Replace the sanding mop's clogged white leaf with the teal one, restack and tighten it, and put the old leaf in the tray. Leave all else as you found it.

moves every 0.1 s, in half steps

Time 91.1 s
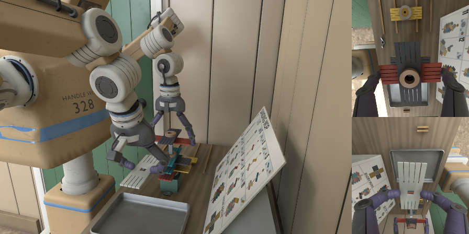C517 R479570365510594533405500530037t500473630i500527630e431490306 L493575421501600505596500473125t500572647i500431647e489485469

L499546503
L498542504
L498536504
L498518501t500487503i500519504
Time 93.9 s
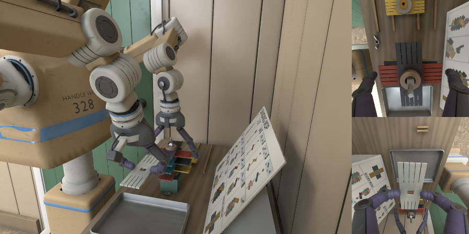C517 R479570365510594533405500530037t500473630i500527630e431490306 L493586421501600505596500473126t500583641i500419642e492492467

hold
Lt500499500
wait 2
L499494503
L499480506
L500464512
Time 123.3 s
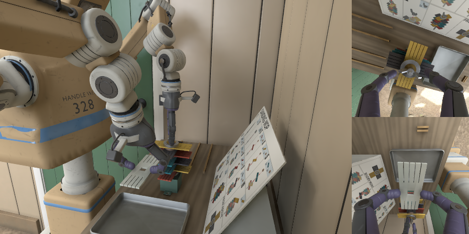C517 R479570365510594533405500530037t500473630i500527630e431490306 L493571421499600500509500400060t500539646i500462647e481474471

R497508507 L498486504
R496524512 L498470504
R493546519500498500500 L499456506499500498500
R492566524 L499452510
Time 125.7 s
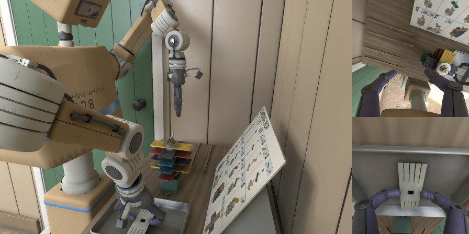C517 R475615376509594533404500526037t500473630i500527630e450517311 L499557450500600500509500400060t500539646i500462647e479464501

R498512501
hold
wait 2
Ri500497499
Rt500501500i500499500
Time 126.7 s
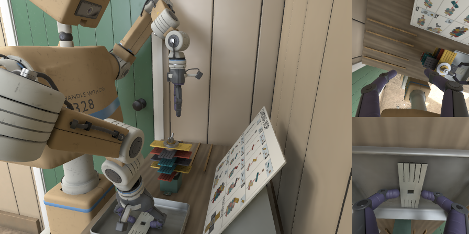C517 R475617376509594533404500527044t500469630i500530631e450520311 L499557450500600500509500400060t500539646i500462647e479465501

hold
Rt500498502
R498496501t500499500i500502501
R498480501
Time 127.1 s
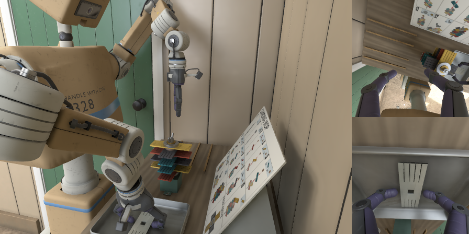C517 R475616376509594533404500527050t500466633i500533633e450520311 L499557450500600500509500400060t500539646i500462647e479465501

R498458501t500499500i500502501
R498434497i500501500
R496416490
R496404479
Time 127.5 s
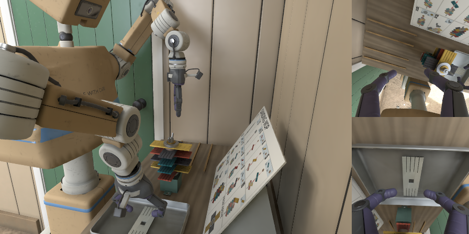C517 R475605375510594533404501527053t500465633i500534633e447512309 L499557450500600500509500400060t500539646i500462647e479465501

R498404468
R504412455i500499500e448444478
R511418446
R513424442
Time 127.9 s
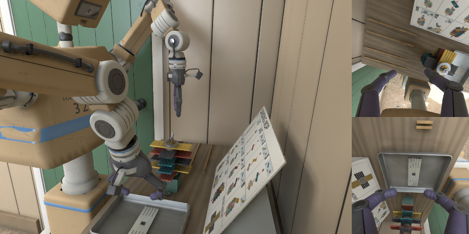C517 R476586366510594533404501527052t500465633i500534633e436501304 L498557450500600500509500400060t500539646i500462647e479465501

R513436446
R511450458
R508466471
R504482488
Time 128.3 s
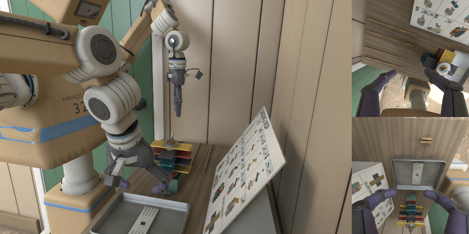C517 R479576356510594533404500527052t500465633i500534633e429497301 L499557450500600500509500400060t500539646i500462647e479465501

hold
hold
hold
hold
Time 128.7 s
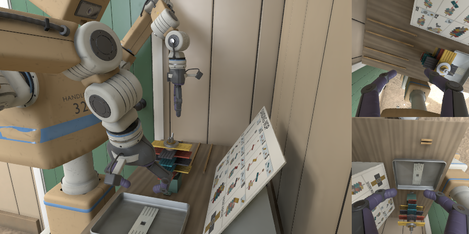C517 R479576356509594533404500527052t500465633i500534633e429497301 L499557450500600500509500400060t500539646i500462647e479465501

hold
hold
hold
hold
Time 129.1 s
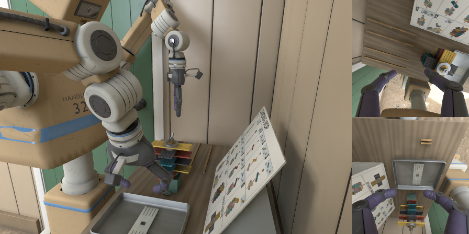C517 R479576356509594533404500527052t500465633i500534633e429497301 L499557450500600500509500400060t500539646i500462647e479465501

hold
hold
hold
hold
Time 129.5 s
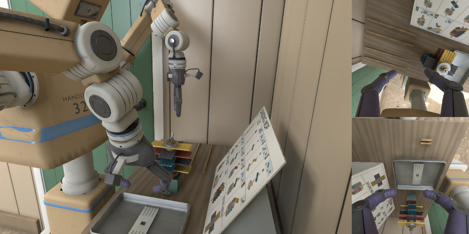C517 R479576356509594533404500527052t500465633i500534633e429497301 L499557450500600500509500400060t500539646i500462647e479465501

done
